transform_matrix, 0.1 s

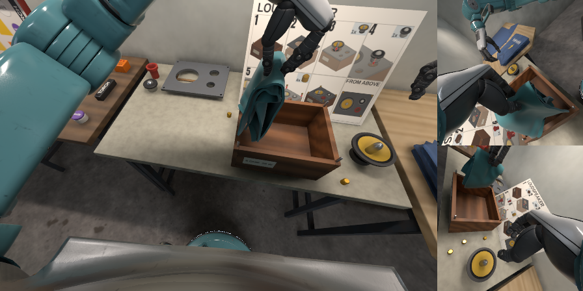R 442 -372 223, 0 0 -100, 78 63 0, 42, tips 15 18 124, 21 75 125, 4 75 125. L 470 -90 250, 0 1 -100, 10 99 1, 9, tips 14 -23 125, 19 -46 124, 5 -48 126. Base. Camera 199 5 424, 51 4 -86, 8 -100 0
right matrix: -0.631 0.776 0.004 0.442 0.776 0.631 0.001 -0.372 -0.002 0.004 -1.000 0.223; gripper: 0.042; thumb: 0.015 0.018 0.124; index: 0.021 0.075 0.125; middle: 0.004 0.075 0.125
left matrix: -0.995 0.101 -0.003 0.470 0.101 0.995 0.008 -0.090 0.004 0.008 -1.000 0.250; gripper: 0.009; thumb: 0.014 -0.023 0.125; index: 0.019 -0.046 0.124; middle: 0.005 -0.048 0.126
base: 0.000 0.000 0.000

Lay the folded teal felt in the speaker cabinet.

right matrix: -0.631 0.776 0.004 0.442 0.776 0.631 0.001 -0.371 -0.002 0.003 -1.000 0.223; thumb: 0.015 0.018 0.125
left matrix: -0.995 0.101 -0.002 0.470 0.101 0.995 0.002 -0.095 0.002 0.002 -1.000 0.208; gripper: 0.000; thumb: 0.016 -0.043 0.120; index: 0.019 -0.037 0.120; middle: 0.005 -0.042 0.123
